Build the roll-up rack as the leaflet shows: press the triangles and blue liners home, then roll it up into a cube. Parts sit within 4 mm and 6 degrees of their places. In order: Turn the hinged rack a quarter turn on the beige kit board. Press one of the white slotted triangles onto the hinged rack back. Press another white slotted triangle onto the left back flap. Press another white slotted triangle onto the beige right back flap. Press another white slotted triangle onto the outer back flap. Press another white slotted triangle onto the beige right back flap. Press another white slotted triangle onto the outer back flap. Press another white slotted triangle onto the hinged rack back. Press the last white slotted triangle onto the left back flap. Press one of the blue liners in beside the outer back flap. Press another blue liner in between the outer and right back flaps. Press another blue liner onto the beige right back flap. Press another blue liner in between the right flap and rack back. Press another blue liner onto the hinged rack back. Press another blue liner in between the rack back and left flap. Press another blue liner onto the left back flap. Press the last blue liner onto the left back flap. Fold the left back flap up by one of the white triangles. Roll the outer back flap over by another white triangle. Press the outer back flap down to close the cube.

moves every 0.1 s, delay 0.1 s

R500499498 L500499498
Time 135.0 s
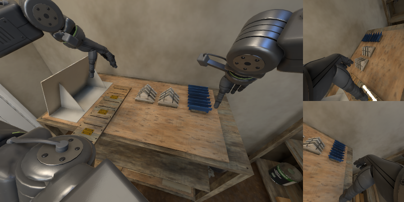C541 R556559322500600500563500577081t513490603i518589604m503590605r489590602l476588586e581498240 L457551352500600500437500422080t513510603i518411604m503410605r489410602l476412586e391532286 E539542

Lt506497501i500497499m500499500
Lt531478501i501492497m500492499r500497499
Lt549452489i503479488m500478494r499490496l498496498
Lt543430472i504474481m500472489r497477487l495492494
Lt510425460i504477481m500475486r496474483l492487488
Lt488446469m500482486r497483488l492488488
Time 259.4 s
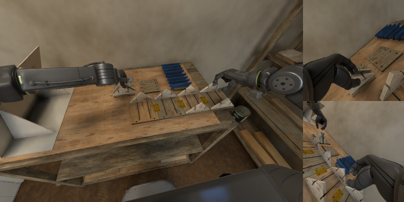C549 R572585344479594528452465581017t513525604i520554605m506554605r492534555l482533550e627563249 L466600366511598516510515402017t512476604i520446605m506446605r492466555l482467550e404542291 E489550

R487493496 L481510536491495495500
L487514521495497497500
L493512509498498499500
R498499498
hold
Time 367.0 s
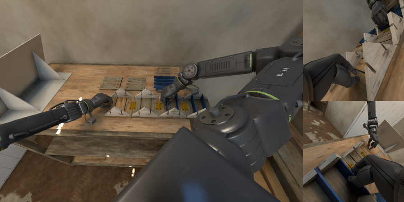C550 R522620347499600498401499483000t513534604i518545606m504543604r490540602l477542591e596539318 L446623349522591536452542423000t513470604i513451605m505463562r492466556l482467550e406554256 E456550

R500510499l500499500
R499511499r501493497
R499511499t508543464i498472483
hold
Rr502496498
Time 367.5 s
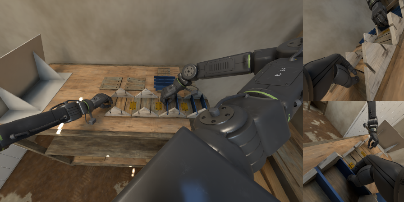C550 R521621348499600499402499483000t515534604i517544605m505542603r489539602l477541591e596540319 L446624349522590536452543423000t512470604i513451605m505463562r492466556l482467550e406555257 E456550

Rr502497499 Lt499513503
hold
Rr502494497
Lt500513502
hold
Lt500514502
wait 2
R499504498
R499501498t503536476i498478488m499491495r501495497
R499500498t500514495i499492497m500497499r500498499 Lt500514502
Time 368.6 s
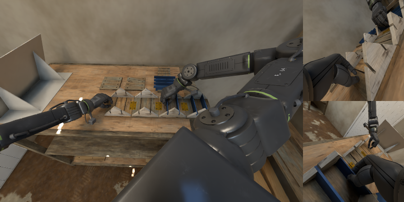C550 R521621348499600499402499483000t516535603i517545605m505543604r490540602l477541591e596540319 L445623349522591536452542423000t512470604i513451605m505463562r492466556l482467550e406554257 E456550

Rt500499500i500501500m501500500r500501500l500501500
Rm502502500r500502500l500502500 Lt499514502
Rt501499499i500502500m501502500r500502500l500503500
Rt501499499i500502500m501503500r500503500l500503500
Rt500496499i500507499m501506500r500507500l499506500 Lt498514502
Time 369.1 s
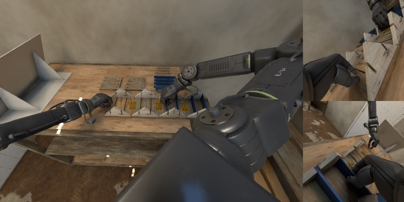C550 R521621347499600498402499483002t516531604i517546606m505544604r490541602l477542591e596540318 L445623349522591536452542423000t513470604i513451605m505463562r492466556l482467550e406554256 E456550

Rt498495500i500506500m499506501r500511500l500510500
Rt497496501m499505501l500508500
Rm498503501l500507500
R500498499l500503500
R500491499t499500500 Lt498513502
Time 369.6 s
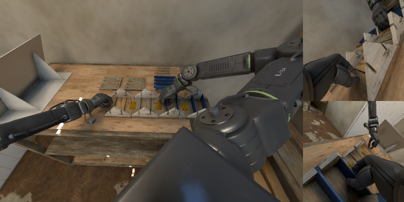C550 R522622347499600498401499483013t514526604i517553605m504551605r490552602l476553591e596540318 L446623349522591536452542423000t513470604i513451605m505463562r492466556l482467550e406554256 E456550

R500480499m500501500
R500464500
R499452501500501500500
R499450507500506500500
R500458514500513500500
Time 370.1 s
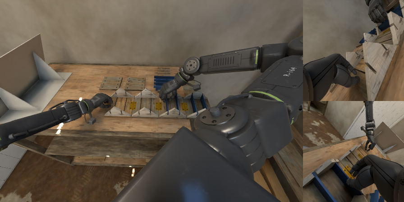C550 R522612347499600498401499483014t513526604i517553606m504553605r490553602l476554591e598536314 L446623349522591536452542423000t513470604i513451605m505463562r492466556l482467550e406554256 E456550

R500473521500519500500 Lt498513502
R500487525500522500500
R500495527500524500500
R500498528500524500500
R500499528500524500500
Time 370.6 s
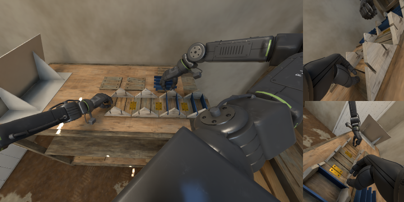C550 R522601356499600498400499508014t513526604i517553606m504553605r490553602l476554591e598532312 L446623349522591536452542423000t513470604i513451605m505463562r492466556l482467550e406554256 E456550

R500500528501524499500
R500500527501524499500 Lt497512502
R500500527501524500500
R499499527501524500500e488488510
R499499527501524500500e486487511
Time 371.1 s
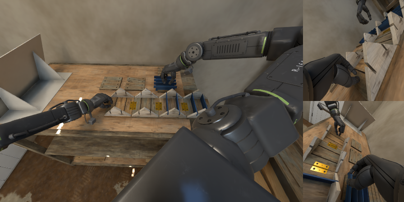C550 R522601368500600498409500542014t513526604i517553606m504553605r490553602l476554591e595529315 L446623349522591536452542423000t513470604i513451605m505463562r492466556l482467550e406554256 E456550

R499499528501524500500e485488512
R500499528501524500500e485489512
R500499528501524500500e486494513
R500500527501524500500
R499500527500524500500
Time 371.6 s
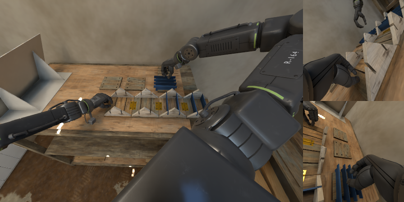C550 R522600380500600499429500571014t513526604i517553606m504553605r490553602l476554591e589524319 L446623349522591536452542423000t513470604i513451605m505463562r492466556l482467550e406554256 E456550

R500499528501524500500
R500499528501524500500
R500499528501524500500
R500501527501524499500
R499504526500524499500
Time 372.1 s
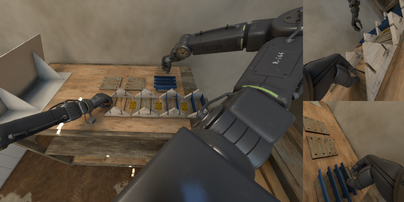C550 R522600392500600499457500590014t513526604i517553606m504553605r490553602l476554591e586530326 L446623349522591536452542423000t513470604i513451605m505463562r492466556l482467550e406554256 E456550

R500517522501520500500
R501530517501516500500
R501535510501510500500
R501531504 Lt497511502
R501519500
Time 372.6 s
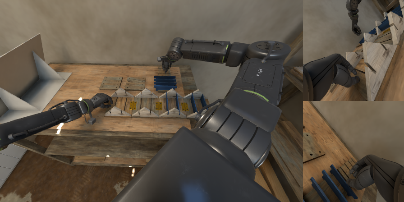C550 R522608401500600500483500599014t513526604i517553606m504553605r490553602l476554591e585552331 L446623348522591536452542423000t513470604i513451605m505463562r492466556l482467550e406554256 E456550

R500509498
R499503498500500500500
hold
R500499499
hold
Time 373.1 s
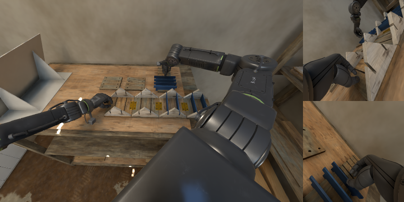C550 R522613402500600500485500599014t513526604i517553606m504553605r490553602l476554591e585560331 L446623348522591536452542423000t513470604i513451605m505463562r492466556l482467550e406554256 E456550

hold
hold
R501507498
R503515498
R503521498
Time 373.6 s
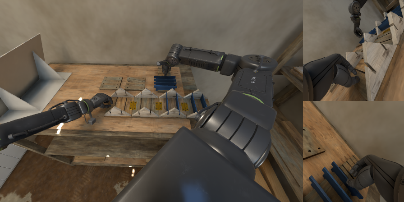C550 R523613402500600500485500599014t513526604i517553606m504553605r490553602l476554591e585559331 L446623348522591536452542423000t513470604i513451605m505463562r492466556l482467550e406554256 E456550

R502521498
R500515498
hold
hold
Rt500502500i500497500m500498500r500497500l501498500
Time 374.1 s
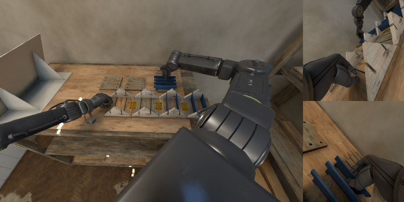C550 R523621401500600500485500599014t513526604i517553606m504553605r490553602l476554591e585564331 L446623348522591536452542423000t513470604i513451605m505463562r492466556l482467550e406554256 E456550

Rt500504500i500494500m500496500r500495500l501496500
Rl500496500
Rt500504500i500494499m500496500r500495500l500496500
Rt500504500i500494499m500496500r500495500l500496500
Ri500495500m500496500r500495500l500496500
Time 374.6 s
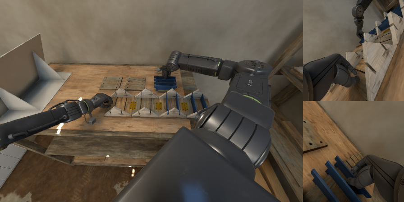C550 R523621401500600500485500599005t513530604i517547605m504549605r490548602l477550591e585564331 L446623348522591536452542423000t513470604i513451605m505463562r492466556l482467550e406554256 E456550

Rt500499500i501500500m500496500r500496500l500496500
Rt500501499i500499499r500497500l500496500
Rt500506499i500495498m500500499r500496500l500495500
Rt501512496i499495497m500500499
R500498499t501515495i499494497m500500499
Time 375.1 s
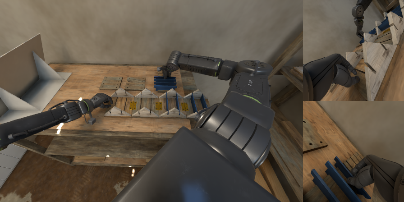C550 R523621401500600500485500599002t513529605i518544606m504544605r490542602l477544591e585564331 L446623348522591536452542423000t513470604i513451605m505463562r492466556l482467550e406554256 E456550

R500491499
R500480499i500494497m500499500
R500464499i500494497r500498499
R499450498i500494497e501451502 Le501504501
R497444493500496500500e501439498
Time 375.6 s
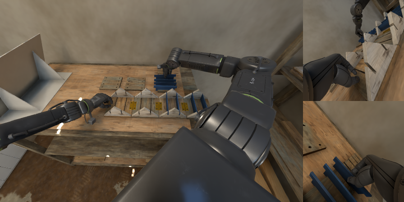C550 R523616401500600500485500599000t513531604i517544606m504544604r490541603l477541591e585559331 L446623348522591536452542423000t513470604i513451605m505463562r492466556l482467550e406554256 E456550

R496448488500491500500e501438493
R495464480499485501500
R493481475499481501500
R491493472499478501500
R489498471499477501500
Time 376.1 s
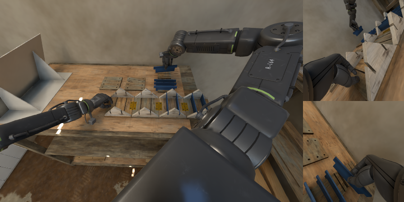C550 R521598396500600500471500596000t513531604i517544606m504543604r489540603l477541591e586536328 L446624349522591536452542423000t513470604i513451605m505463562r492466556l482467550e406555256 E456550

R489499471499476501500
R489500471498476501500
R489500471499476501500
R488500471499476501500
R488500471499476501500
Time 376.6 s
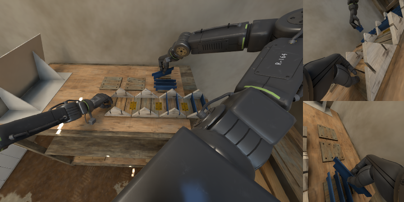C550 R517598385499600498440501580000t513531604i517544606m504543604r489540603l477541591e588529324 L446623349522591536452542423000t513470604i513451605m505463562r492466556l482467550e406555256 E456550

R488499471499476501500
R488499471499476501500t500512496i500494497 Lt497512503
R489499470498476501500
R489500470498475501500
R488500471499475501500
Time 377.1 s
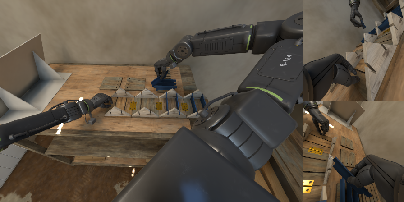C550 R512598373499600497416501555000t513531605i518543606m504543604r489540603l477541591e590529322 L446623349522591536452542423000t513469605i513451605m505463562r492466556l482467550e405554256 E456550

R488500471499476501500
R488499471499476501500 Lt497513501
R488499471499476501500
R488500471499476501500
R489500471499476501500 Lt497513501
